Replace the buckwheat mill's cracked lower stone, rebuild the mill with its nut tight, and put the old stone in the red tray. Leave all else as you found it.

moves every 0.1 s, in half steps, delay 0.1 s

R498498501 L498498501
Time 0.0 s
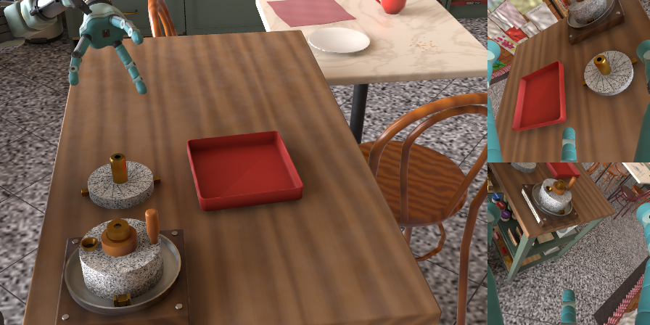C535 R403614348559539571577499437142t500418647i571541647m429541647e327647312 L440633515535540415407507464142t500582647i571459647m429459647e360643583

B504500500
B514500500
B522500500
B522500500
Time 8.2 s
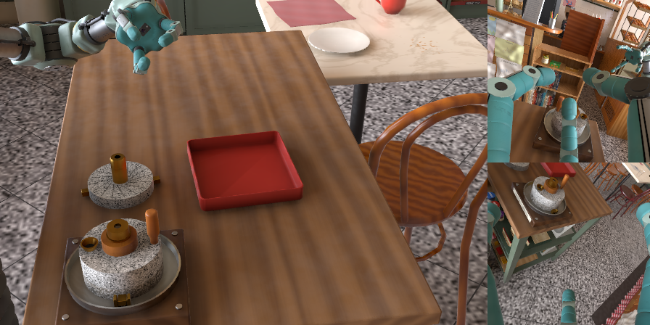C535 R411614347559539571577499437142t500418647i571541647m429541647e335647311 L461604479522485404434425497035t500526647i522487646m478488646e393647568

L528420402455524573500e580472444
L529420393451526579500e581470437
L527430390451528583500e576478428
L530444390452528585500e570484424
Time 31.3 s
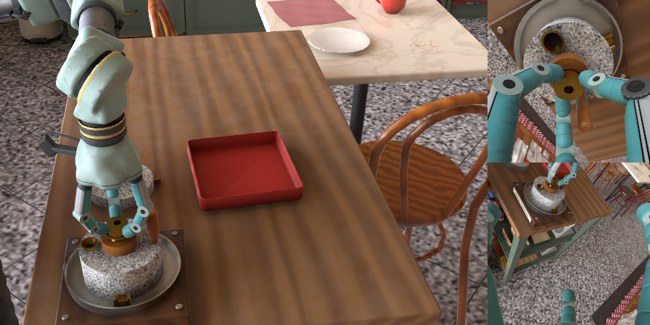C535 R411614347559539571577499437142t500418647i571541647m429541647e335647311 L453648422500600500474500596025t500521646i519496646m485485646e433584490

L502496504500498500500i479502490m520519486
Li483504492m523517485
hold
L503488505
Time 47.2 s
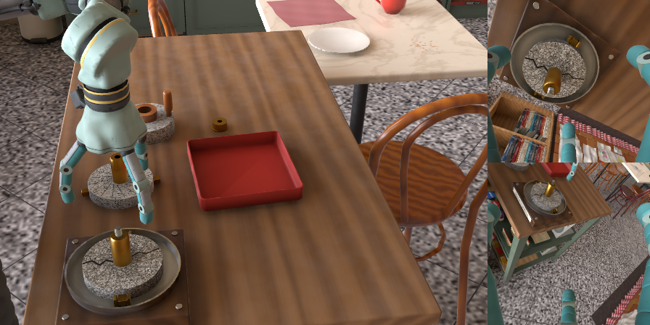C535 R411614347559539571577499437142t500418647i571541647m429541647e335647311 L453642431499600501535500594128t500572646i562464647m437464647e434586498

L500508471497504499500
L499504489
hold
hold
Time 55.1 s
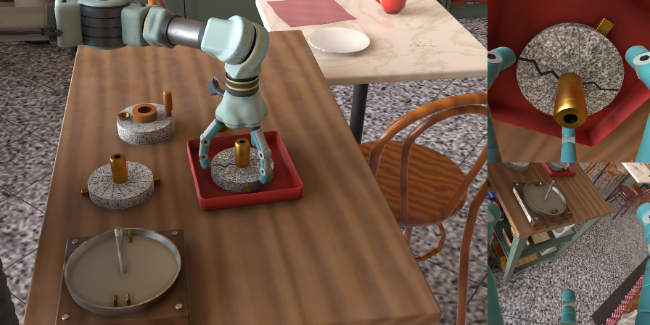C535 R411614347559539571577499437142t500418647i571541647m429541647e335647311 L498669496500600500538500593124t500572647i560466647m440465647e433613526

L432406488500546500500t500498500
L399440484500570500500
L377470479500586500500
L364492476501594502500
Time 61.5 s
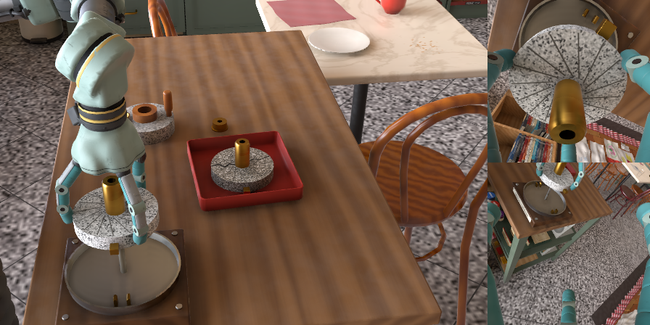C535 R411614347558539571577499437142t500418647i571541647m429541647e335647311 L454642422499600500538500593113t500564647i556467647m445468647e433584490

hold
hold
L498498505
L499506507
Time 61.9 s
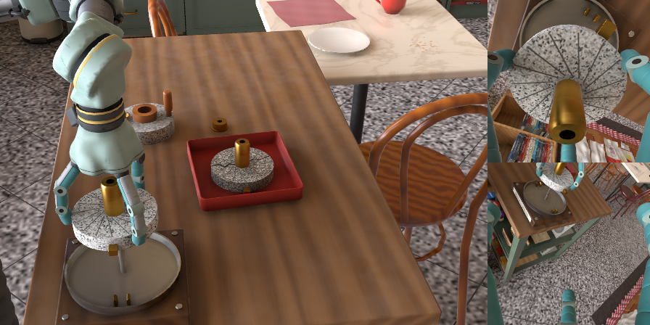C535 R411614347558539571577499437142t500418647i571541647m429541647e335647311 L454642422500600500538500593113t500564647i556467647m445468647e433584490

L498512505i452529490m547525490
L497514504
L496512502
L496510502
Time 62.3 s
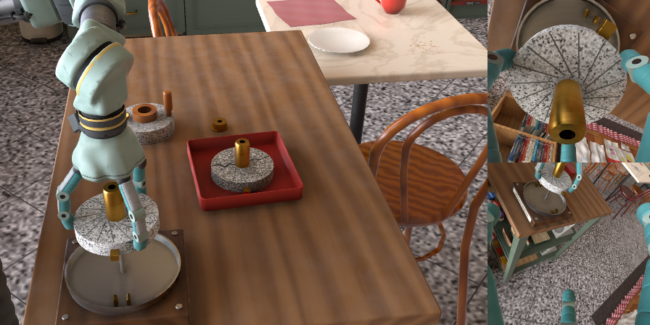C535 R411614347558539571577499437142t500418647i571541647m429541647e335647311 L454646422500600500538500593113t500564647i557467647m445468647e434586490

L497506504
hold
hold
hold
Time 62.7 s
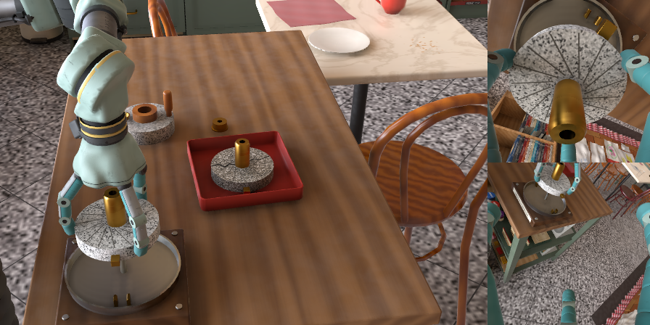C535 R411614347558539571577499437142t500418647i571541647m429541647e335647311 L454648422500600500538500593113t500564647i557467647m445468647e434588490

hold
L496506502
L496524502
L497542504
L497552504
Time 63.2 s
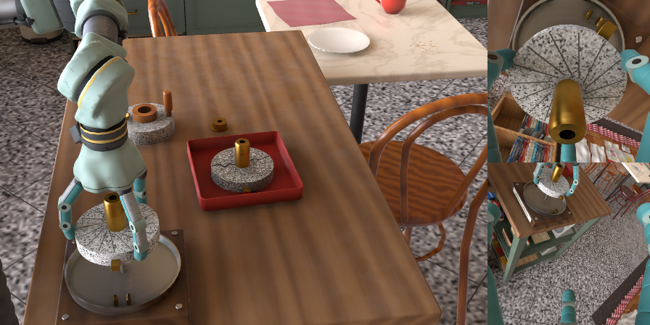C535 R411614347559539571577499437142t500418647i571541647m429541647e335647311 L454651422500600500538500593113t500564647i557467647m445468647e435589490

L497554504
L497552504
L497542504
L496532502
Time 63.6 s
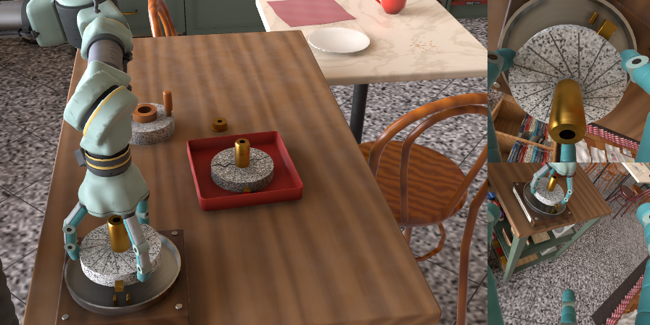C535 R411614347558539571577499437142t500418647i571541647m429541647e335647311 L454661422500600500538500593113t500564647i557467647m445468647e436596491

L496524502
L496520502
hold
L496502502500500500500
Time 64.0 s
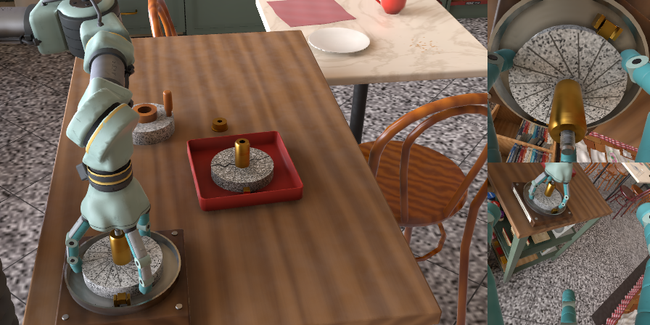C535 R411614347559539571577499437142t500418647i571541647m429541647e335647311 L454667422500600500537500593113t500564647i556467647m445468647e436601491

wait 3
L496500502t500473500i463523496m536520496
Lt500491501i487508501m513507501
Lt500501500i501500500m499500500
L497498504t500501500i502499500m498499500
L497482504t500502500i503498500m498498500
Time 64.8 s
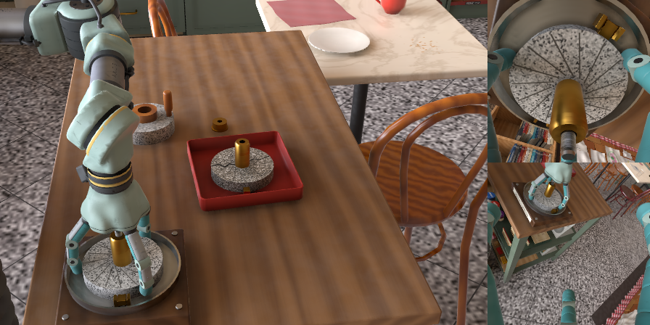C535 R411614347559539571577499437142t500418647i571541647m429541647e335647311 L454667422500600500537500593115t500566647i557467647m444468647e436601490

L499460503t500503500i503498500m497498500
L499424503t500506500i504497500m495496500
L498396505t500504500i502499500
L496376520m499499500
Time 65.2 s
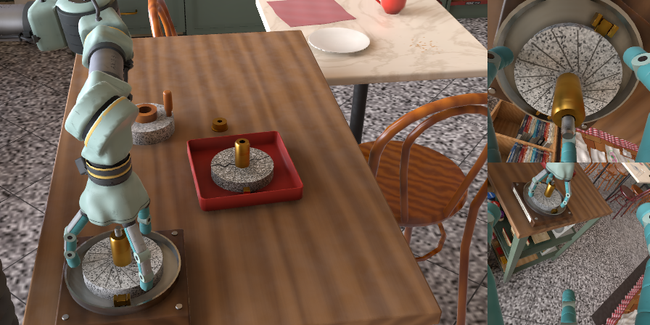C535 R411614347559539571577499437142t500418647i571541647m429541647e335647311 L454662422500600500537500593124t500570647i561465647m440466647e436598491

L496376542t500499500
L494412585
L491458624e496482617
L490494651
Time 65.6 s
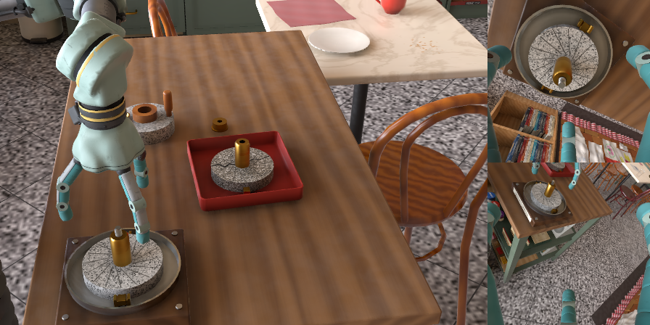C535 R411614347559539571577499437142t500418647i571541647m429541647e335647311 L453643428501600500537500593127t500572647i562464647m438464647e434584496

L488508661
L489510663
L487512662
L488512659
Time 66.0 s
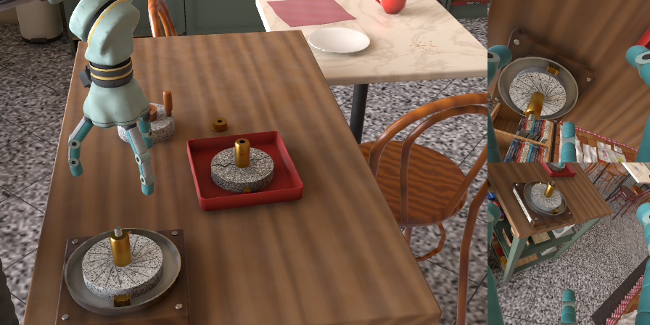C535 R411614347558539571577499437142t500418647i571541647m429541647e335647311 L452643454501600500537500593127t500572647i562464647m439464647e432585522

L488512659
L488512659501502502500
L488512661
L488512661
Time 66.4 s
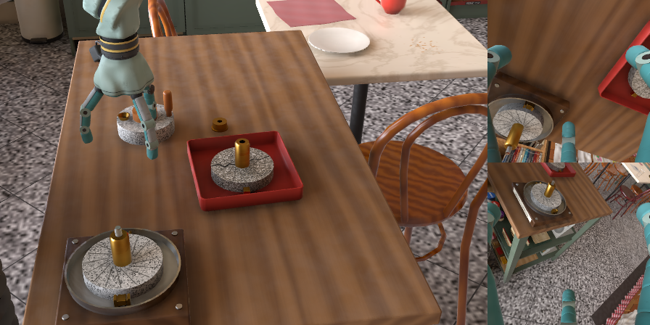C535 R411614347559539571577499437142t500418647i571541647m429541647e335647311 L450645481500600500537500593127t500572647i562464647m439464647e423589546

L488512661
L488512659
L488512659
L488510650
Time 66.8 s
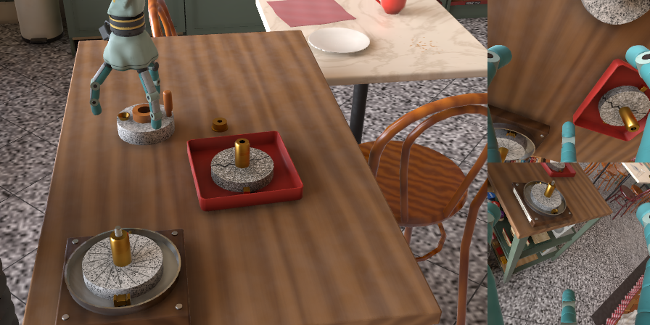C535 R411614347559539571577499437142t500418647i571541647m429541647e335647311 L448647508500600500538500592127t500572647i562464647m439464647e408595566

L490510636
L491508606
L492504577
L495500545
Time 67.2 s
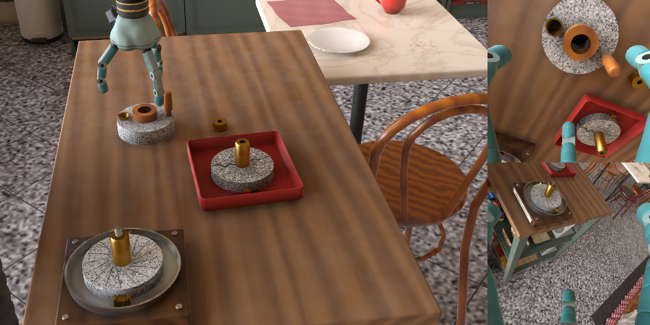C535 R411614347559539571577499437142t500418647i571541647m429541647e335647311 L446649532500600499538501592127t500572647i562464647m439464647e394599578

hold
L498498505
hold
hold
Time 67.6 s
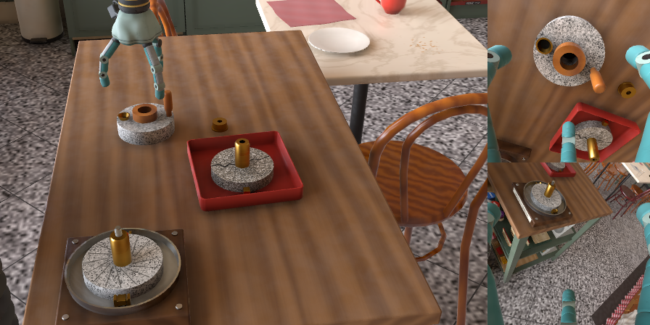C535 R411614347559539571577499437142t500418647i571541647m429541647e335647311 L446650537500600500538500592127t500572647i562464647m439464647e391600580

hold
hold
L498498496
hold
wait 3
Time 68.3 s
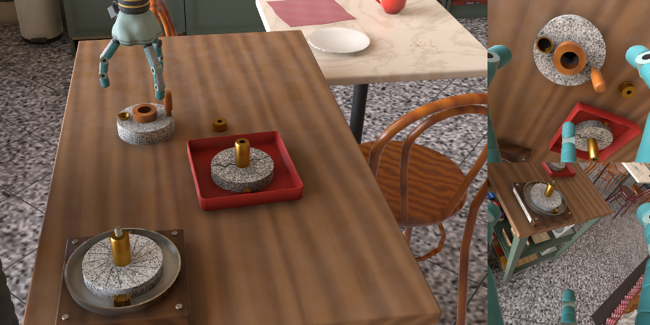C535 R411614347559539571577499437142t500418647i571541647m429541647e335647311 L446650537500600500538500592127t500572647i562464647m439464647e391600580

L499510503t500503500i503498500m496498500
L499526503
L497548504
L497562504
L497572504
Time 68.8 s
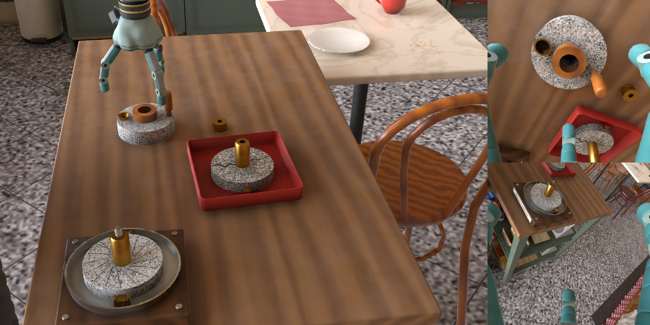C535 R411614347559539571577499437142t500418647i571541647m429541647e335647311 L446654537500600500538500593134t500575647i565463647m435462647e391602580

L498574501
L498570501
L498562501
L498550501
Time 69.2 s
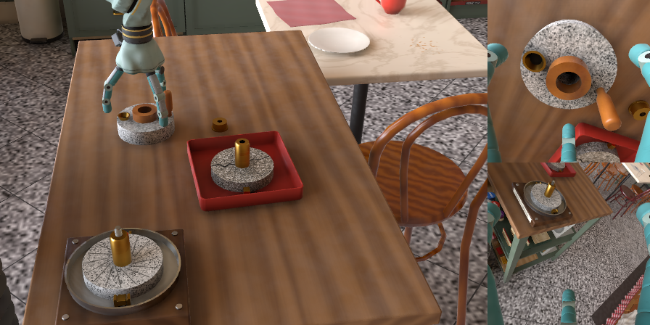C535 R411614347559539571577499437142t500418647i571541647m429541647e335647311 L446667537499600500538500592134t500575647i565462647m435462647e391607580

L498538501
L497522499
hold
hold
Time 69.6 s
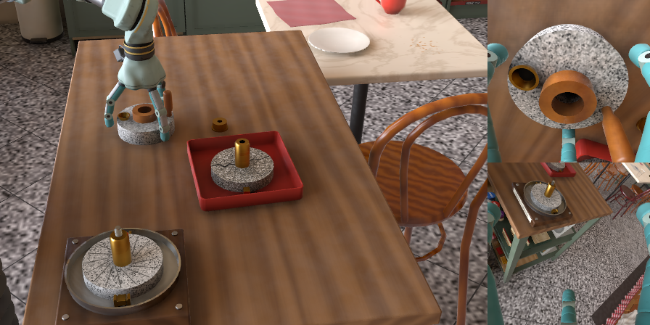C535 R411614347559539571577499437142t500418647i571541647m429541647e335647311 L446674537500600500538500592134t500575647i565462647m435462647e391610580

hold
Lt500496500i497502500m502501500
Lt500495500i496502500m503502500
hold
Li497502499m503501499
Lt500499500i497502500m503501500
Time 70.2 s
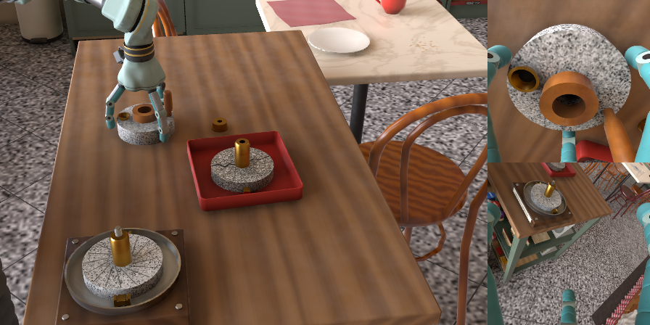C535 R411614347559539571577499437142t500418647i571541647m429541647e335647311 L446675537500600500538500592124t500570647i560465647m439465647e391610580

Lt500498500i496502500m503502500
Lt500498500i495503500m503502500
Lt500497500m503502500
Lt500497500i501500500m503502500
Lt500502499m503502499
Lt500496501i491505501m507504501
L498494501t500480501i472516499m525514500
L498478501t500465499i455526493m542524495
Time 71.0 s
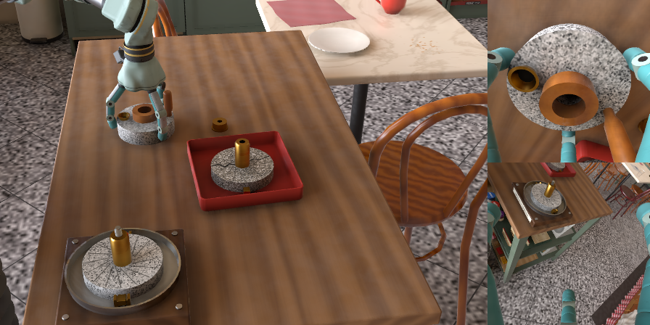C535 R411614347559539571577499437142t500418647i571541647m429541647e335647311 L446675537500600500538500592116t500567647i557467647m444467647e391610580

L498458496t500461496i450528489m547528490
L501436469m547527490
L503420432i452528489m547526490
L505418389
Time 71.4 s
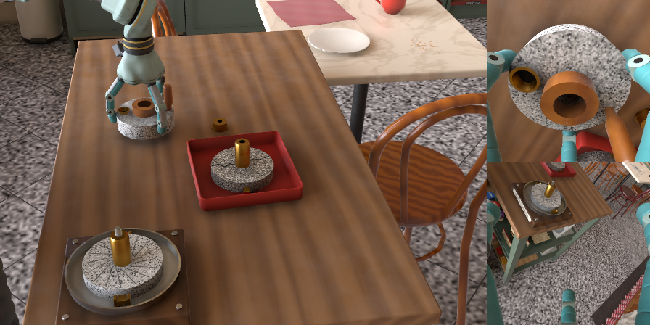C535 R411614348558539571577499437142t500418647i571541647m429541647e335647311 L446669535499600500538500593112t500565647i555467647m445469647e391608580

L507428361500502500500
L506440346
L506448342
L506450342
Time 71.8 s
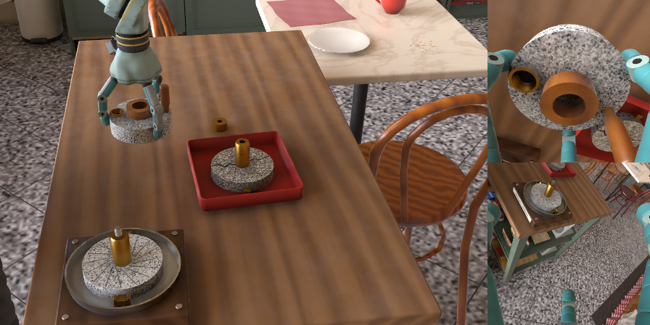C535 R411614347559539571577499437142t500418647i571541647m429541647e335647311 L448659512499600500539500592112t500565647i555467647m445468647e404603571

L506450342
L506450342
L504452343499502498500
L506450342
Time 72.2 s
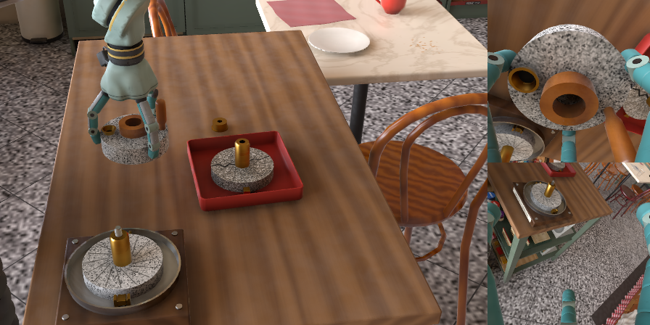C535 R411614347558539571577499437142t500418647i571541647m429541647e335647311 L450651485499600500539500592112t500565647i555467647m445468647e420595552

L504450343
L506450342
L505450344t500463496i452530489m548526490
L505450344
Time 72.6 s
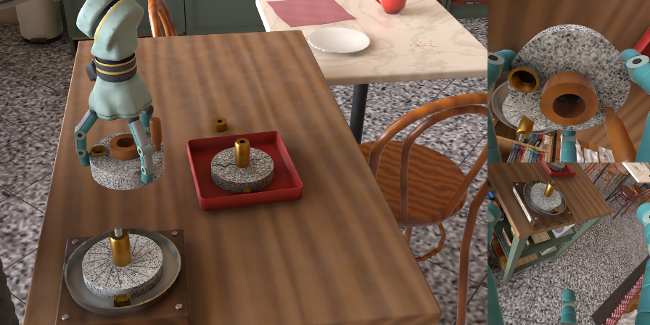C535 R411614347558539571577499437142t500418647i571541647m429541647e335647311 L451644458500600501539500592112t500565647i555467647m445468647e430587528

L506452346
L506458355
L505470371
L501494411
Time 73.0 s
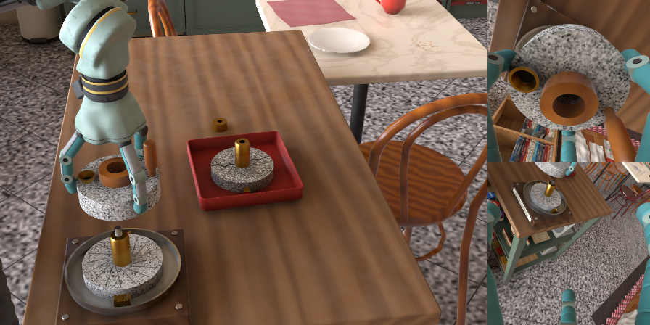C535 R411614347558539571577499437142t500418647i571541647m429541647e335647311 L453638431499600501539500592112t500565647i555468647m445468647e433581502

L501516451
L499520485
hold
hold
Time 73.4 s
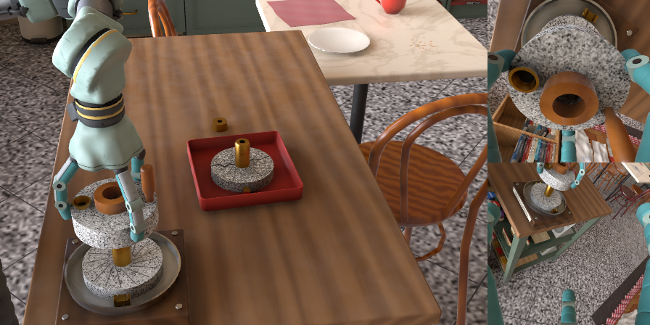C535 R411614347558539571577499437142t500418647i571541647m429541647e335647311 L454641422500600500540500592112t500565647i556468647m445468647e433583490

hold
hold
hold
hold
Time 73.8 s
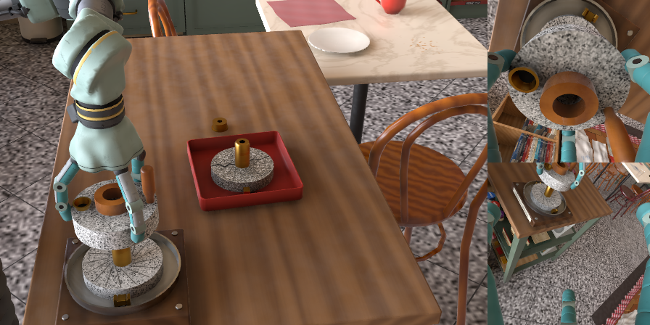C535 R411614347559539571577499437142t500418647i571541647m429541647e335647311 L454641422500600500539500592112t500565647i556468647m445468647e433583490

hold
L496490506
L496490506m548525490
hold
hold
